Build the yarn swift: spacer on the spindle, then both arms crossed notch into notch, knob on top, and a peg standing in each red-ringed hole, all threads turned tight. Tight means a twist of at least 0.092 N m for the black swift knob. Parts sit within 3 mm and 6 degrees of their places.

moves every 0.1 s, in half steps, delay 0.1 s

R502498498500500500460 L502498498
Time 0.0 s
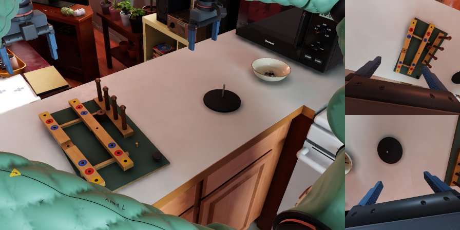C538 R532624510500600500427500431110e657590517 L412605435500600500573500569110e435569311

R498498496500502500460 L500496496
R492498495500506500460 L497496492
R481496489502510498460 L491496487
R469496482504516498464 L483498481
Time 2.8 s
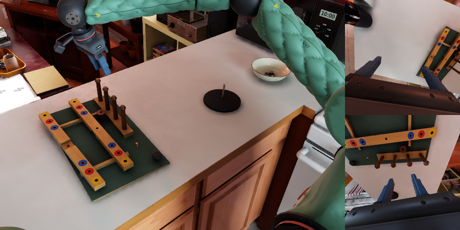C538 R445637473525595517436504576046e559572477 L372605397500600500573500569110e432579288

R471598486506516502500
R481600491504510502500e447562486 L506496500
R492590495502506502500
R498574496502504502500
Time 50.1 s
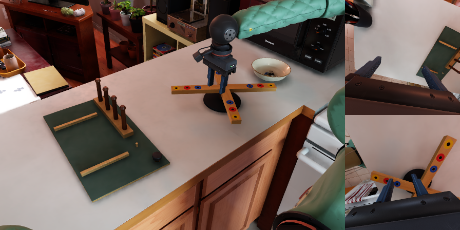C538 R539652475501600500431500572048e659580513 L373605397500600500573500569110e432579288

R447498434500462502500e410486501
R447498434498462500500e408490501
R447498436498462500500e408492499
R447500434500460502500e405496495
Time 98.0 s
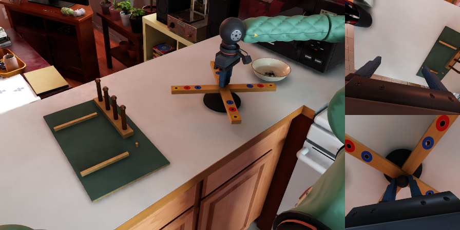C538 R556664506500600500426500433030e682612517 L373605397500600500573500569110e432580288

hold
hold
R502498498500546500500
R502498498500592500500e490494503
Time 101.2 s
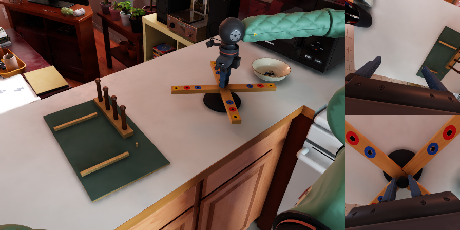C538 R555664506500600500551500586030e682606516 L373605397500600500573500569110e432580288

R504498496500502500516
hold
hold
hold
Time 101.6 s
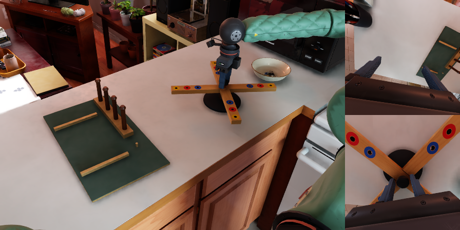C538 R556664506500600500551500586046e682606516 L373605397500600500573500569110e432580288

hold
hold
R502498500
R502498500500500500477
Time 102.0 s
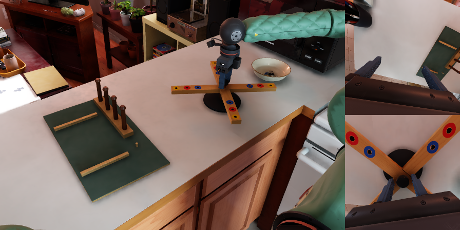C538 R556664506500600500551500586046e682606516 L373605397500600500573500569110e432580288

hold
hold
hold
hold
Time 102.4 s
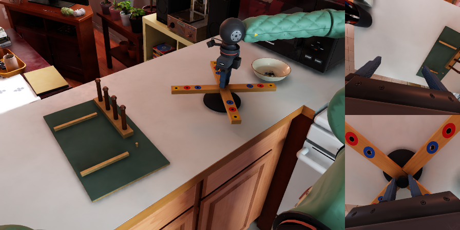C538 R556664506500600500551500586030e682606516 L373605397500600500573500569110e432580288

hold
R502498498500504500500
R502498498500532500490e486488501
R502498498500560500500
R502498498500550500500
R502498498500526500500
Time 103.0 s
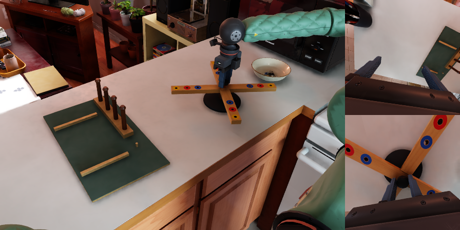C538 R556664506500600500571500570030e682604516 L373605397500600500573500569110e432580288

hold
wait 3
R502498498500506500516
hold
hold
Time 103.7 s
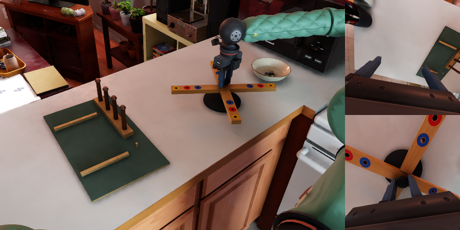C538 R556664506500600500573500569038e682604516 L373605397500600500573500569110e432580288

hold
hold
hold
hold
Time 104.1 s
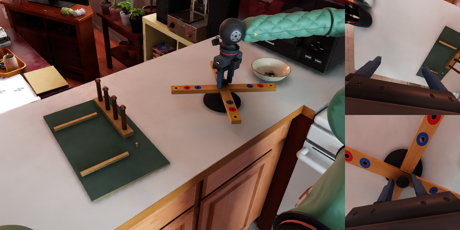C538 R556664506500600500574500567046e682604516 L373605397500600500573500569110e432580288

R502488498
R502476498
R502456498
R496440494
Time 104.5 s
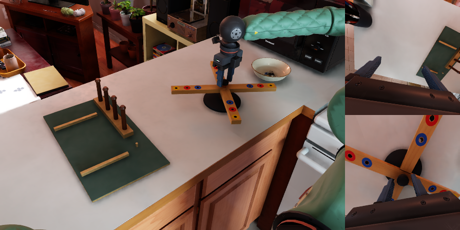C538 R556660506500600500574500567046e682603515 L373605397500600500573500569110e432580288

R477424486e464466503
R458420473e440450502
R435430461e418444504
R420444452500500500491
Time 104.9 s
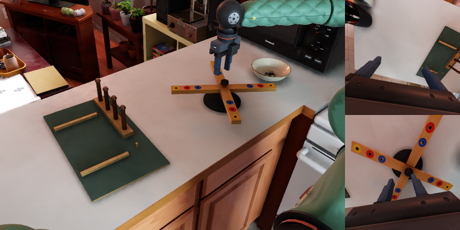C538 R545644500500600500574500567046e673594515 L373605397500600500573500569110e432580288

R410460446
R408470445
R408478445e384464498
R408484445500498502500e385468494
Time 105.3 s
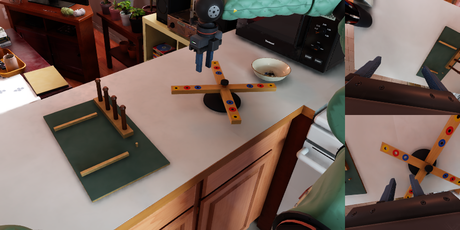C538 R527639490501600500574499567037e652585516 L372605397500600500573500569110e432580288

R408490445e385474490
R406494443e381480489
R408496445e381486485
R408498447e384488480
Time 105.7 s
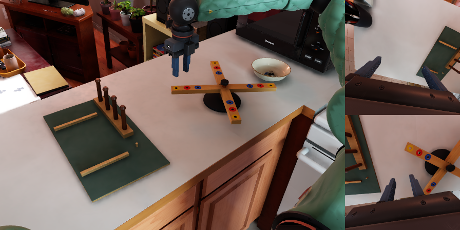C538 R505637477500600500574499567037e630579513 L372605397500600500573500569110e432579288

R406502445
R406502443
R408506443500498500500
R410506446e387504466
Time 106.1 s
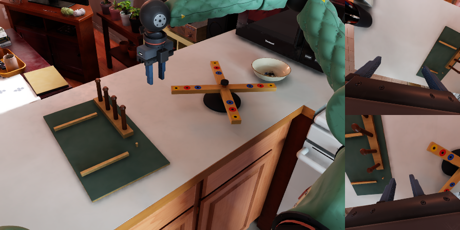C538 R487639467501600500574499568037e607577507 L372605397500600500573500569110e432579288

R412512448e391508464
R416518450e397514463
R433526459e412522470
R452528469e432524479
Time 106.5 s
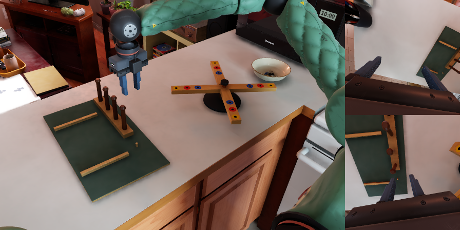C538 R468644456501600500573499568037e588577500 L372605397500600500573500569110e432579288

R475526482e453524489
R491520493e472522496
Re482516499
R502500500
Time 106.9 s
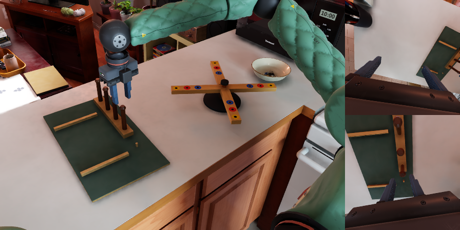C538 R465647455500600500573499568037e584579499 L373605397500600500573500569110e432579288

hold
hold
hold
hold
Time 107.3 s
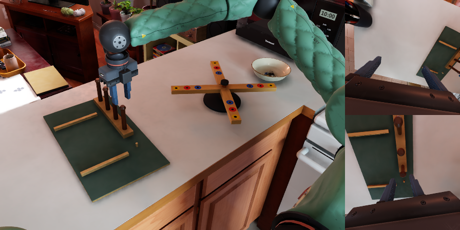C538 R465648455500600500573499568037e583579499 L372605397500600500573500569110e432579288

hold
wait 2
R504496502
hold
hold
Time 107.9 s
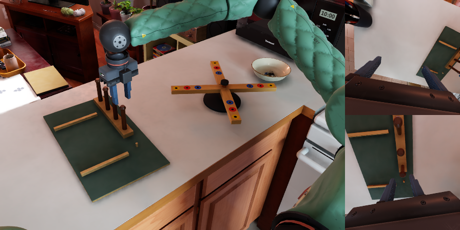C538 R465647455500600500573499568037e584579499 L373605397500600500573500569110e432579288

hold
R504504500
R504512500
R506526502
R504536502
